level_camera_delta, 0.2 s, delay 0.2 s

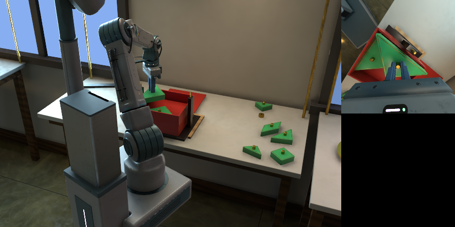R -85 767 1549, 0 100 0, -39 0 92, 13. Base. Camera 939, 0 50 87, 100 0 0

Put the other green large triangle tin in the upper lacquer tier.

R501516500500501500487 B500500500
